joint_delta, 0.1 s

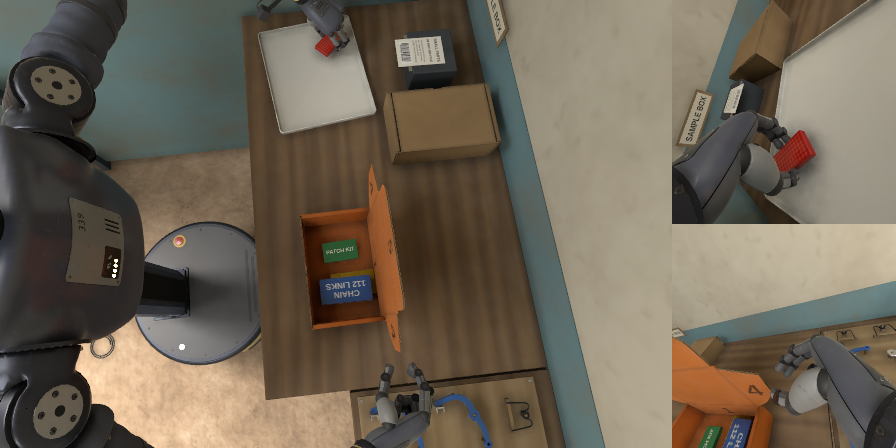R joints 22 41 0 104 73 -65 42, 579 -258 183, 13 81 -57, 99 -17 0, 22, tips 15 28 124, 23 65 125, 6 65 125, -10 40 66, -21 39 60. L joints 46 76 -58 72 113 -45 -72, 544 548 31, 20 19 -96, -70 71 0, 37, tips 15 -21 124, 24 -73 125, 7 -73 125, -10 -41 57, -21 -41 52. Torso joints 674. Base. Camera 474 -149 902, 3 23 -97, 99 -12 0

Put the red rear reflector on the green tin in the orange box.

R500500500500500500500501t500500500i500500500m500500500r500500500l500500500 L529522512531475464543486t500493499i499504499m499505499r499499500l500499499 B500500500
